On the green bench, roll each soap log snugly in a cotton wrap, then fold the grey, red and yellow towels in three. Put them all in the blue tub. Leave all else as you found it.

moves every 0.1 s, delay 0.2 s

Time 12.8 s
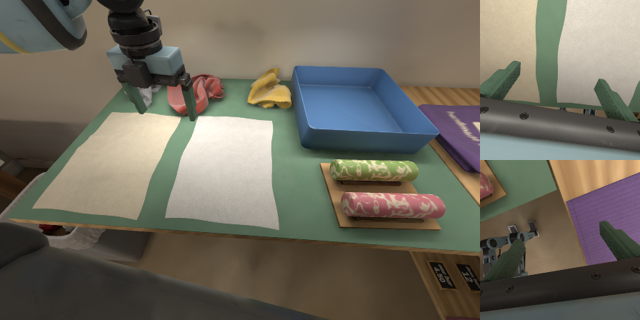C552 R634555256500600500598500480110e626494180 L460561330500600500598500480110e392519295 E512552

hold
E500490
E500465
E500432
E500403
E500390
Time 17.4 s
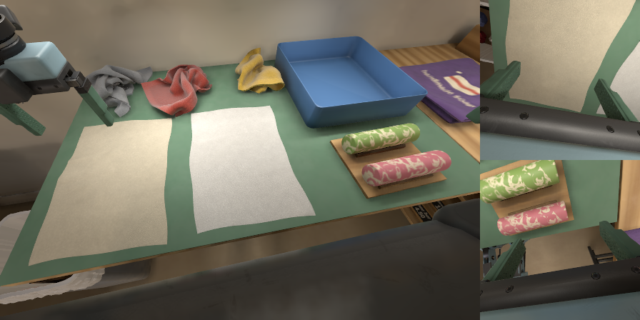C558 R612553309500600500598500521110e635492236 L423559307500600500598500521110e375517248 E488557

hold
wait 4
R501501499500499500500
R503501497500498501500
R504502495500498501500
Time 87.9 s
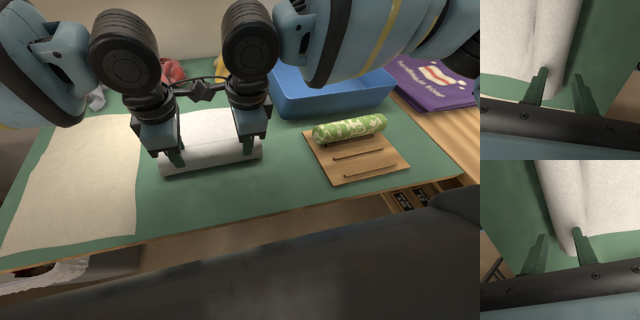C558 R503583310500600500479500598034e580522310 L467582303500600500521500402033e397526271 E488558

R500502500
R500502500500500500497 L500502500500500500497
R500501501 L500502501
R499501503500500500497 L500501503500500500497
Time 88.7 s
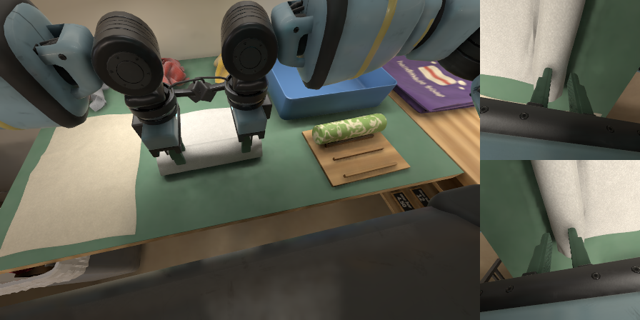C558 R502584312500600500479500598022e579523310 L467583305500600500521500402021e397527272 E488558

R498502512 L497501512
R498502512500500500497 L497502512500500500497
R498501512 L498501512
R498501512500500500497 L498501512500500500497
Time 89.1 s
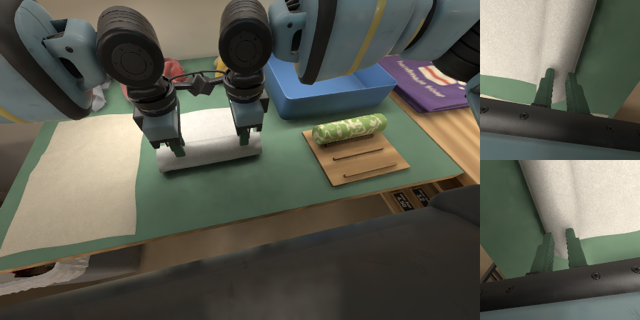C558 R501584317500600500479500598016e578524310 L466583309500600500521500402015e398528273 E488558

R498502512 L497501512
R498502512500500499497 L497502512
R498502512 L497501512
R498502512 L497501512
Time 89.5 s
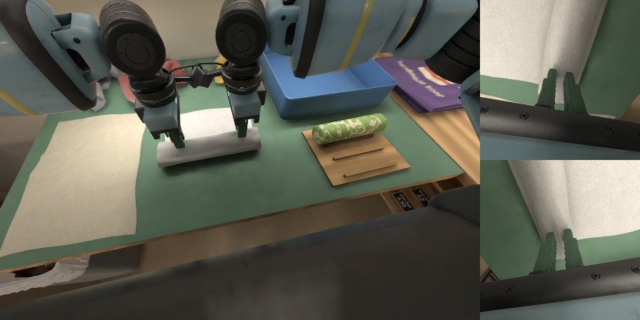C558 R500584322500600500479500598010e576524311 L465582314501600500521500402013e400528274 E488558

R498502512 L498502513
R498502512 L498502512
R498502512 L497502512
R497502512500500500503 L497502511
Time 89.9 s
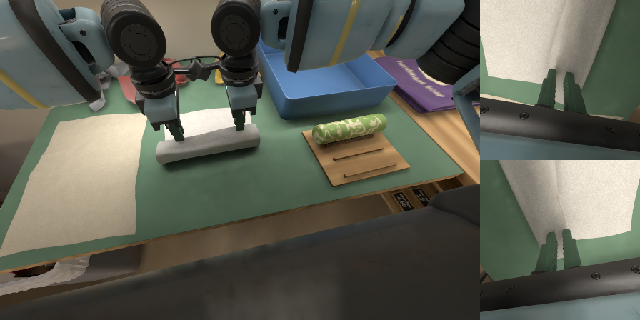C558 R499584327500600500479500598010e574525311 L464582320501600500521500402013e401529275 E488558

R498502510 L498502510
R499502508 L499502508
R499501506 L499501506
hold
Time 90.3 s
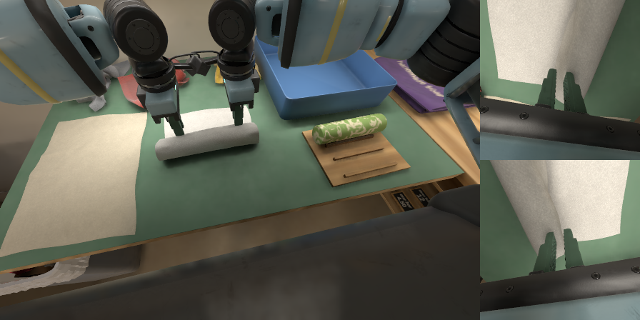C558 R498585331500600500479501598013e572526311 L463583324501600500521500402013e403530276 E488558

hold
hold
hold
R500497500 L500497500
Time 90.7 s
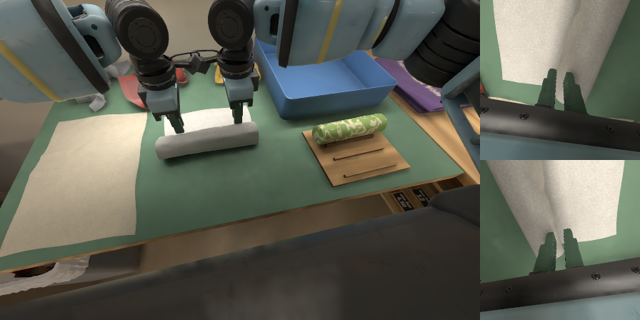C558 R498585332500600500479500598013e572526311 L463583325500600500521500402013e403530276 E488558

R500494500 L500494500
R500491499 L500491499
R501491497 L501491497
R502493492500501501500 L501493492500500501500
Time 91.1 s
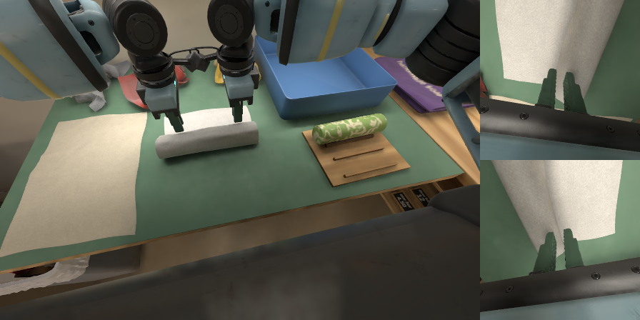C558 R498582332500600500479500598013e572525311 L463581325501600500521500402013e403529276 E488558

R502496488 L502496488
R502498487 L503497487
R502499487 L503498487
R503500486 L503500487
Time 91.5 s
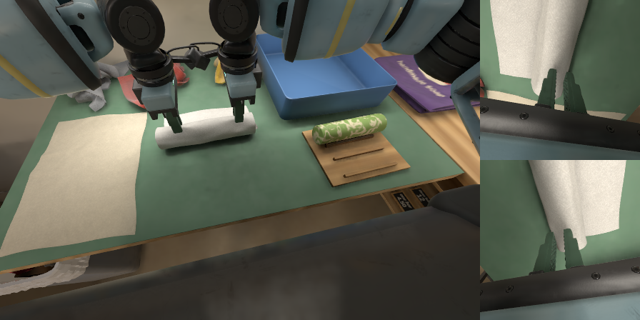C558 R499580328499600500480500598013e575524311 L463579320500600500521500402013e402528275 E488558

R503501486 L503501487
R502503488e504498499 L503503488
R502505491e503497499 L502505490
R501506495e502501500 L501506494
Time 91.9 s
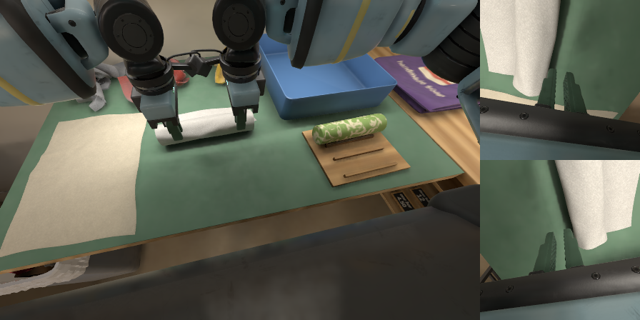C558 R500581322499600500480500598013e577524310 L465579315500600500521501402013e400528274 E488558

R500506499 L501506498
R500504500 L500504500
hold
L500500500
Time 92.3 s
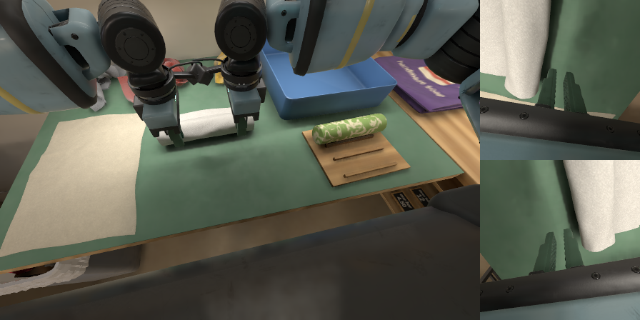C558 R500583321499600500480500598013e577524310 L465581313500600500521500402013e400529273 E488558

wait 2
R500501500 L500501500
R500502500
R500502500 L500502500
R500502500
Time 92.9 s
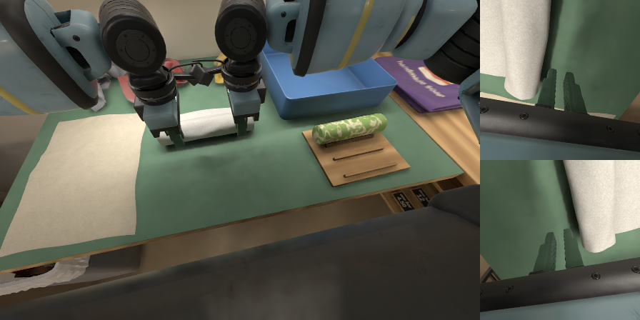C558 R500583321499600500480500598013e577525310 L465582313500600500521500402013e400529274 E488558

L500502500
R500502500
R499502502 L499501503
R499501505 L499501506
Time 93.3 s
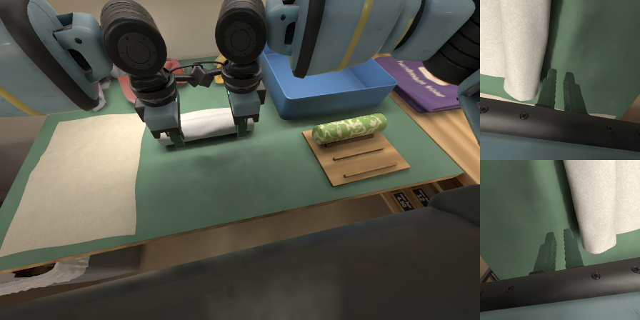C558 R500584321499600500480500598013e577525311 L465582313500600500521500402013e399530274 E488558

R498501509 L499502508
R498502511 L498502510
R498502511 L497501511
R498501511 L497501511
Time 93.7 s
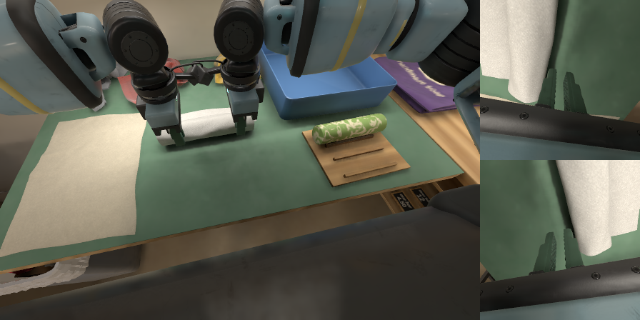C558 R499585324499600500480500598013e576526311 L464583317500600500521500402013e401530274 E488558

R498501511 L498502512
R498502512 L498503512
R497502512 L498502512
R498503512 L497502511
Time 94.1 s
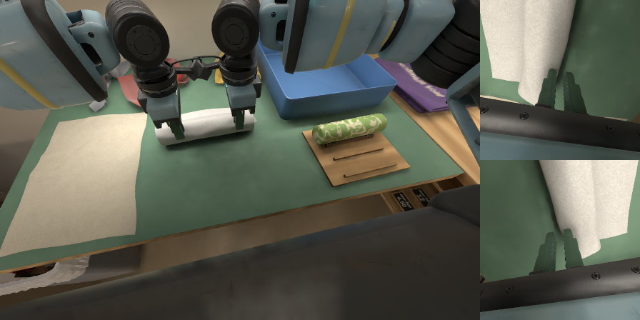C558 R498585329499600500480500598013e574527311 L463584322500600500521500402013e402531275 E488558

R498503512 L497502512
R498504512 L497502513
R498504513 L497503513
R498504512 L497504512
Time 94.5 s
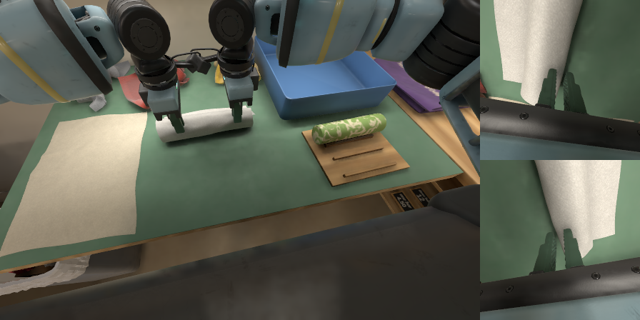C558 R497584335499600501480499598013e572527312 L462583327500600501521501402012e404531277 E488558

R498504512 L497505512
R498504512 L496505512
R498504511 L496505511
R498504510 L497505511
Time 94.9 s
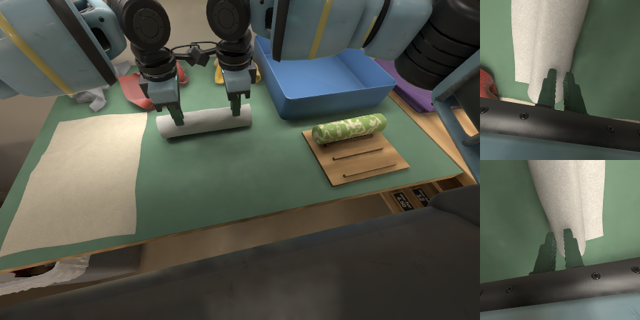C558 R496584340499600501480499598013e569528312 L461582332500600501520501402012e407531278 E488558

R498504509 L498504509
R499504507500500500497 L498504506
R499504503500500500496 L498504503
L499504501
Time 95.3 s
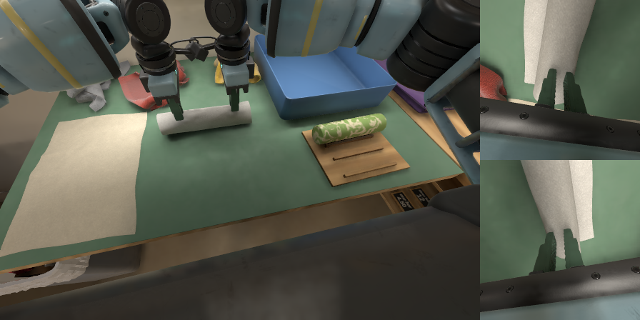C558 R496584343499600501480499598011e567528312 L461582336500600501521501402012e409532279 E488558

R500504500499500500504
hold
hold
R500504500500500500497
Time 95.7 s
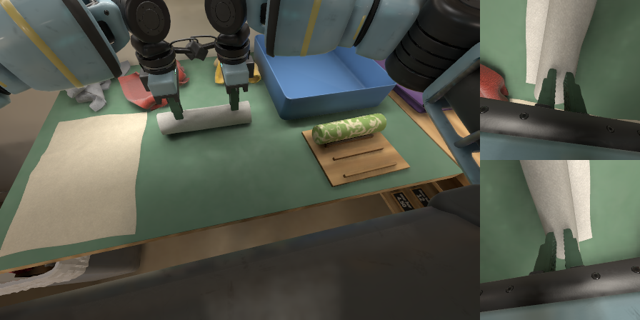C558 R495584344499600500480499598013e567528312 L460582336500600501521501402013e409532279 E488558

hold
hold
hold
R500504501499500499500 L499504502
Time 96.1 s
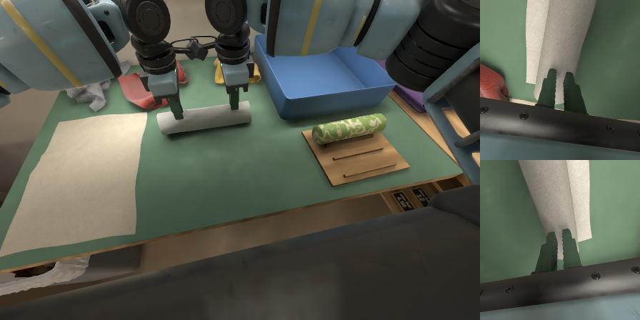C558 R495584344499600501480499598010e567528312 L460582336500600501521501402012e409532279 E488558

R499503503499499498500 L498503505499500500500
R498502506 L497503507
R498502509499500499503 L497503509
R498502510499500500500 L497502510
R498502510500500500497 L497502511
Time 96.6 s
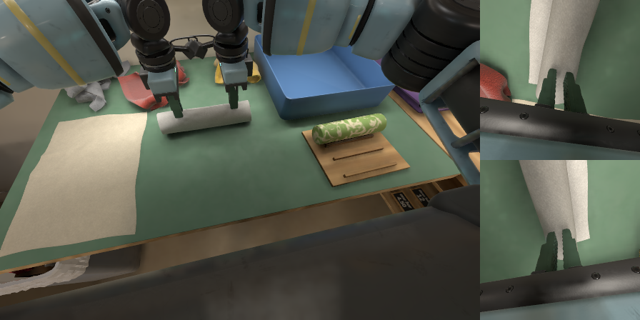C558 R495584346501600500479500598011e564528312 L460582338500600500520500402013e411532280 E488558

R498502511500500500500 L498502511
R498502511 L497503511
R497502511500500500503 L497503511
R497502511 L497502511
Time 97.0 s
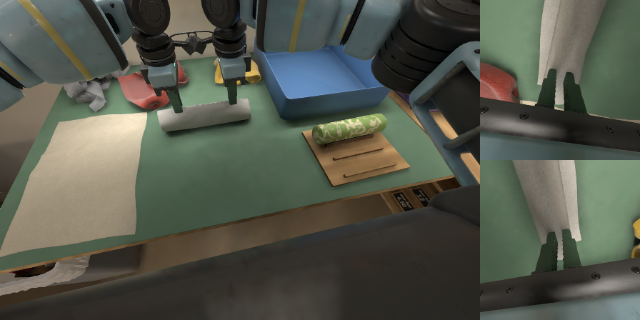C558 R494584350501600499479501598010e560529312 L459582343500600500521500402013e414532281 E488558

R498503511 L497503511
R498503510 L497503511
R498503509 L498503509500500501500
R498503508 L498503508
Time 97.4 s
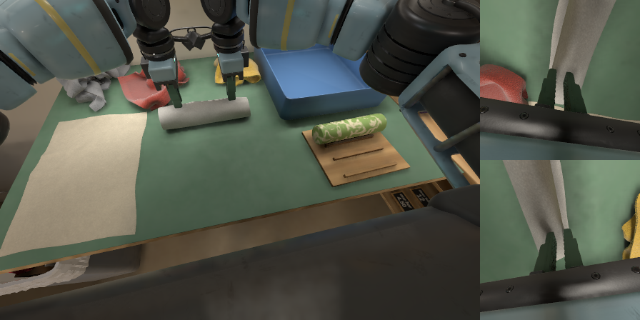C558 R493584355501600499479501598013e556530312 L458582348500600500520500402013e418532282 E488558

R499503505 L498503506
hold
R500501501
hold
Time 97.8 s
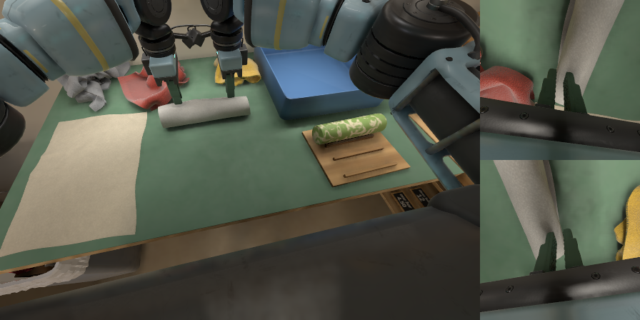C558 R492585358501600499479501598012e554531311 L457582350500600499521499402013e421532283 E488558

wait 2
R500497500 L500499500
R500494500 L500496500
R500491499502500501500 L501493498502500500500
R500490497504500501500 L502492495505500501500
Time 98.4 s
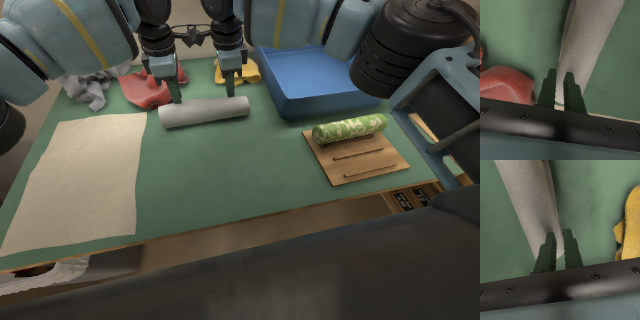C558 R493584358501600499479501598013e554530311 L457581350499600499521500402013e421532283 E488558

R501493492506500501500 L502494491507500501500
R502497488506500502500 L502498488506500501500
R504499486505500502500 L503500486504500500500
R503501485503500501500 L504501486502500500500
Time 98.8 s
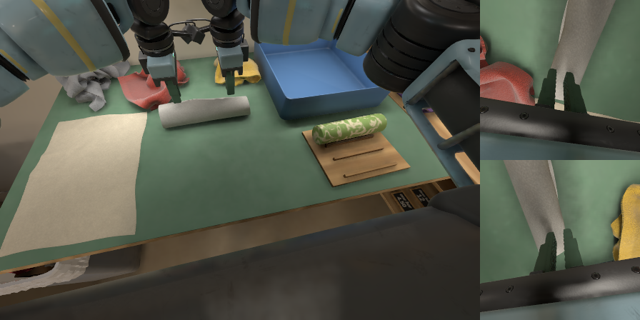C558 R493581354499600507479492598013e561528312 L458579347498600508521508402013e414531281 E488558

R503503486 L503503486
R503505487 L503505487
R502507492e505500500 L501507492
R500507496e501499500 L501507497
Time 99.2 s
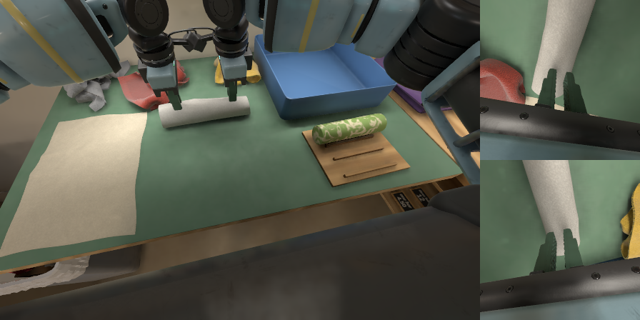C558 R495582348498599510480489597013e567528312 L459580341498599510521510403013e409531279 E488558

R500505500 L500505500e499499499
R500502500
L500499500
hold
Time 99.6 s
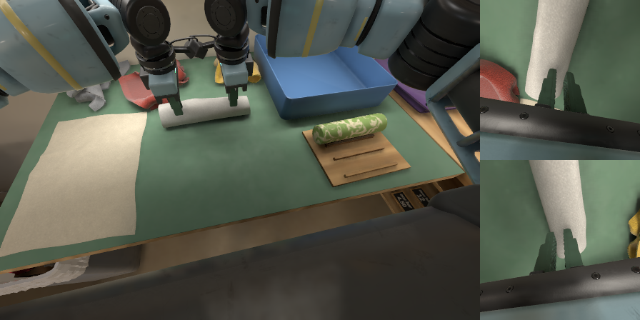C558 R495584347498599510479490597013e567528312 L459582340498599510521510403013e408531278 E488558

hold
R500501500 L500501500
hold
R500502500 L500502500
R500502501
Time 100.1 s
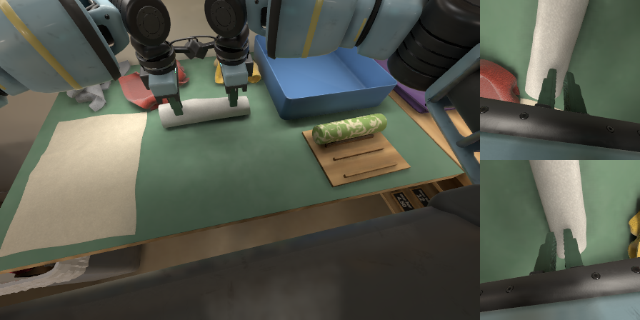C558 R495584347498599510479490597013e567528312 L459582340498599510521510403013e408532278 E488558

R500502503 L500501502
R499502505 L499502505
R498502507 L498501508
R498501509 L498501509
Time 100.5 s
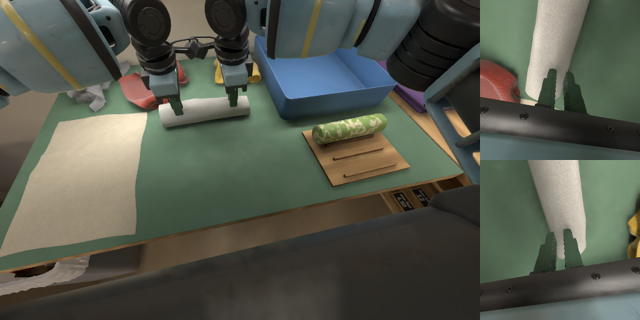C558 R494584349498599510479490597013e567528312 L459583341498599510521510403013e409532279 E488558

R498501510 L498501510
R498501510 L498501511
R498501510 L497501511
R497500510 L497501510
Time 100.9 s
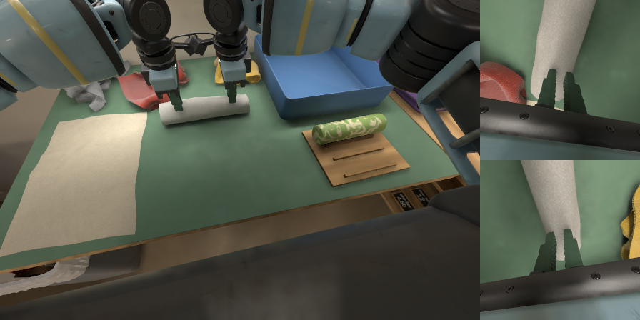C558 R494584353498599510479490597013e564529312 L458582345498599510521510403013e412532280 E488558

R497501511 L497501510
R498501511 L498501510
R498501510 L498500510
R498501511 L498500511
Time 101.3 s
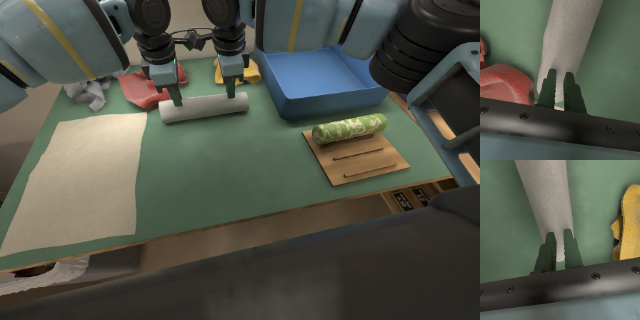C558 R493584357498599510479490597013e560529312 L457582350498600510521510403013e415532281 E488558

R498501511 L497501511
R498501510 L498501510
R498501510 L498501510
R497501511 L497501511
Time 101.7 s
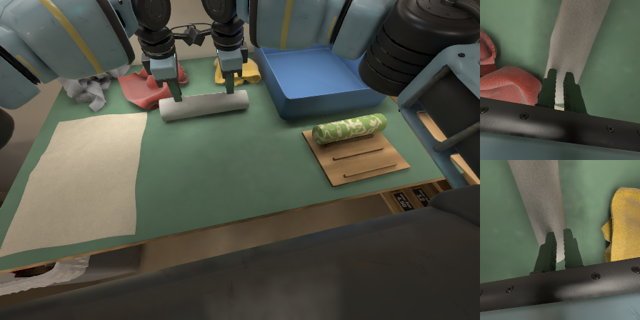C558 R492584361498599510479490597013e556530312 L457582354498600510521510403013e419533282 E488558

R497501511 L497501511
R498501510 L498501510
R498501508 L498501508
R499501506 L498502506
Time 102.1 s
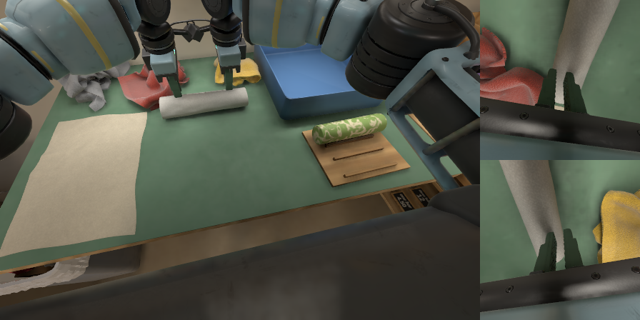C558 R491584366498600510479490597013e551531311 L456582358498600510521510403013e424533284 E488558

R499500503
hold
hold
hold
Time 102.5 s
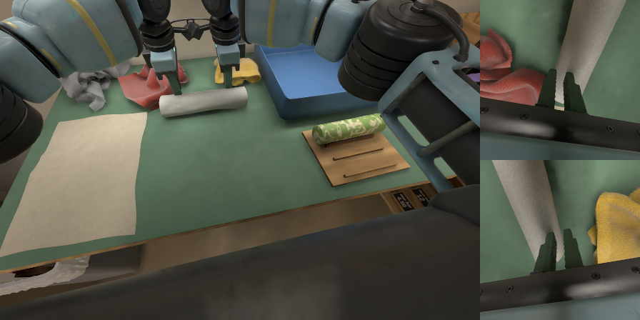C558 R490584367498599510479490597013e549531311 L455582360498600510520510403013e426533284 E488558

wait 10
L500501500
R500498500 L500496500
R500495499 L500491499500500500503
R500491499 L500485496
R500490498501500500507 L499483492500500500506
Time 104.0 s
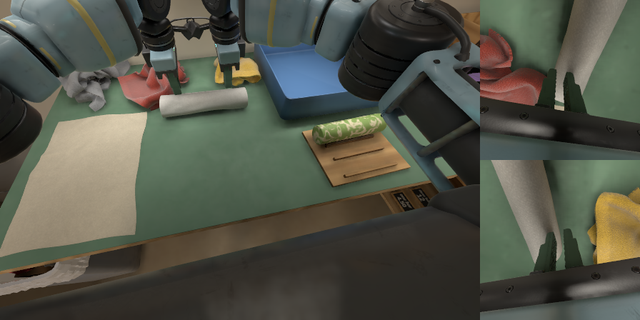C558 R490583367498599510479490597013e550530310 L455580359498600510520510403015e426532284 E488558

R500492497502500500500 L495485487
R499496496503500501515 L491488482499500500505
R497497494505500501500 L486489479
R496497492506500501510 L484491476499500500505
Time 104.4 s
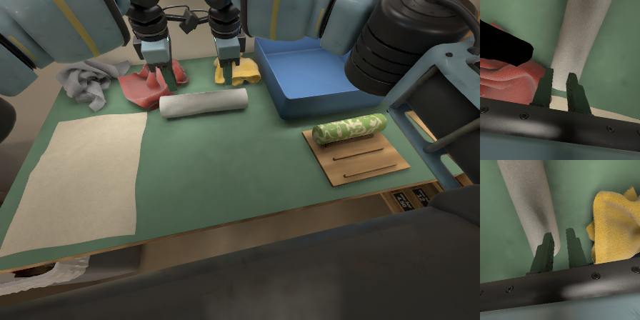C558 R490580366497599513479487597028e552529311 L453574354498600509520510403026e418529282 E488558

R494498489506500501500 L482493475e467494485
R493498489506500501509 L482494475499500500505
R490498488505500501500 L481495475
R490499488505500501510 L481496474498500499504
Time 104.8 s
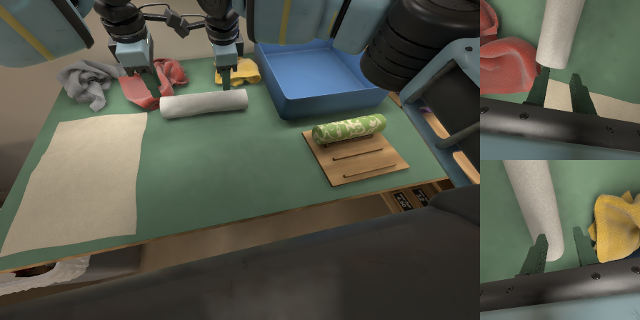C558 R488579362495597522480477595047e557528311 L446571344498600509520509403036e404528276 E488558

R489499489506500502500 L481495474
R489499489506500502509 L482495474
R489499491506500501500 L483496474498500500500
R488499493506500501504 L483496474
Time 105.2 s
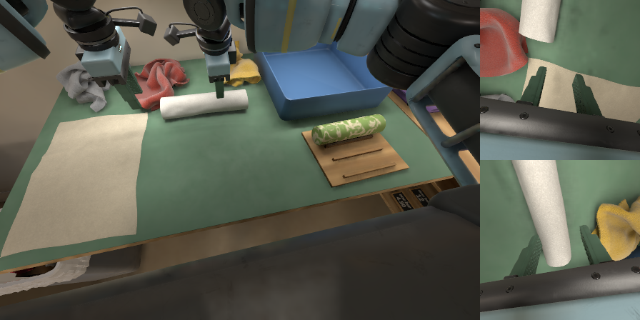C558 R483579357493595531481469593066e559527311 L438569332499600508521508402040e392528268 E488558

R488502496505500501500 L483496474498500500500
R488504498505500501500 L482496473498500500500e479496480
R488508500505500501500e493500499 L482496473498500500500
R489511500505500501500 L482496473498500499500
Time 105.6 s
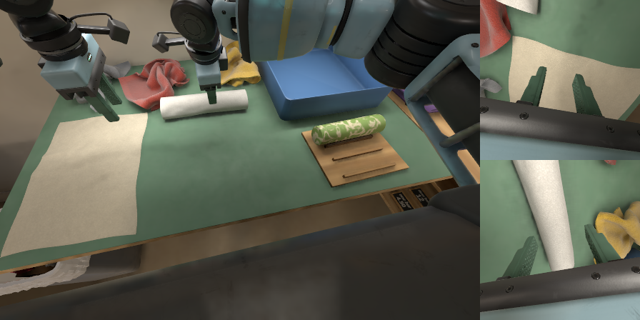C558 R478579355492592538481461590070e557526311 L430567320498600505520506402040e382527260 E488558

R492513502504500501500 L483496474498500499500
R495516502503500500500 L483498475
R497514504 L485498476498500500500
R498512505 L486498478
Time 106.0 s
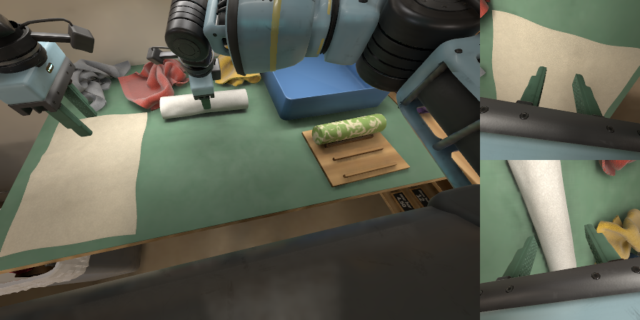C558 R474585355491589544482455587070e554528311 L422565309499600503521503402040e374527250 E488558

R500511506 L487499481498500500500
R500510505 L489499484
R499508505 L491500486
R499506504 L493500489
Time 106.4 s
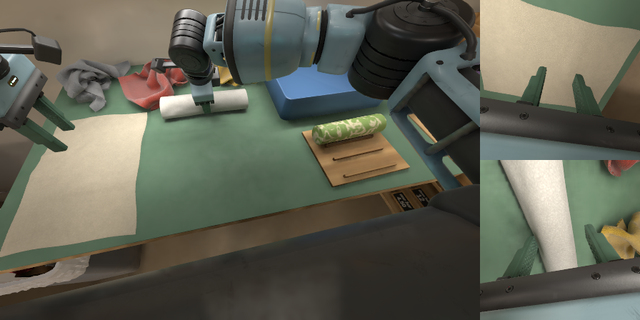C558 R474589357491589544482455587070e553531311 L417565300499600501520501402040e369528242 E488558

L496500494
R500501501 L499500498
hold
R500500500500500500496
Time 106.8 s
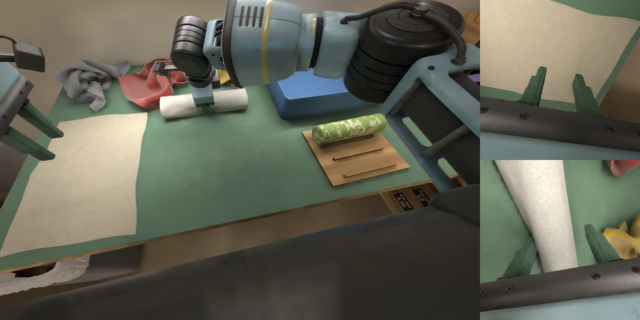C558 R473591358491589544482455587071e552532311 L415565297499600501520501402040e368528239 E488558

hold
R500500500501500500496
hold
R500500500500500500496
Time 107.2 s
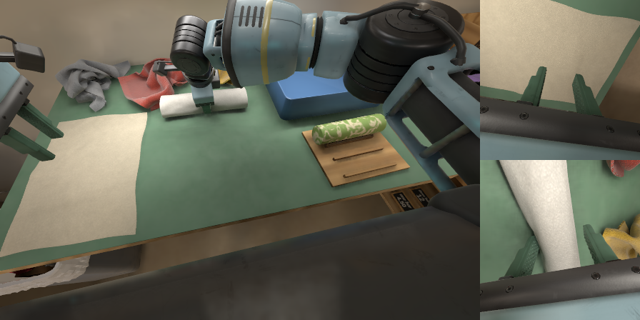C558 R473591358491589545482454587062e552532311 L415565297499600501520501402040e368528239 E488558

hold
R500500500500500500496
hold
R500500500500500500496
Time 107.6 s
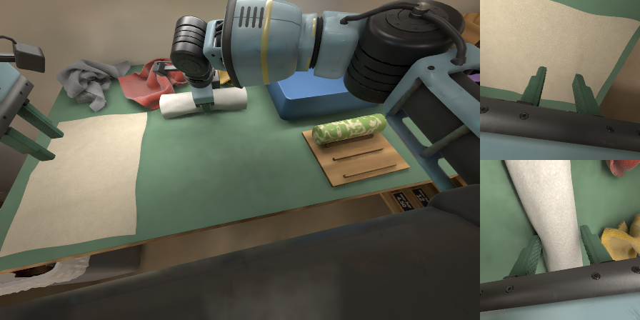C558 R473591358491589545482454587054e552532311 L415565297499600501520501402040e368528239 E488558

hold
R500500500500500500496
hold
R500500500500500500496
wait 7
R501493500
R501485499
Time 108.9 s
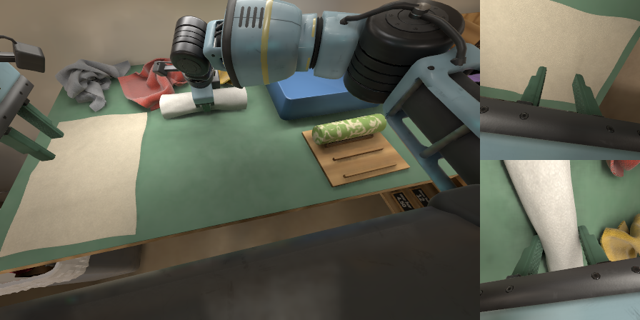C558 R473591358491589545482454587053e552532311 L415565297499600501520501402040e368528239 E488558

R502477499
R503473499e504483499
R508468500500500501505
R513467501
